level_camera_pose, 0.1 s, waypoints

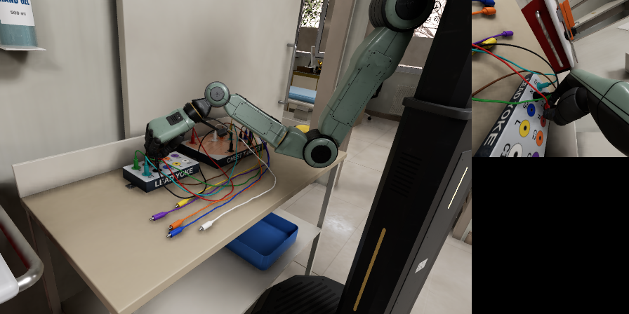R -209 361 780, -42 88 24, -69 -13 -71, 0, tips 19 44 149, 21 70 151, 8 54 77, -13 51 68. Base. Camera 424, 4 40 92, 100 -9 0
R448590445458588524431487429000t500500500i500500500m500500500r500500500 B500500500

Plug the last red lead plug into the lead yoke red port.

R448588445459588524431488429000t502517494i503483494m500501499 B501500500
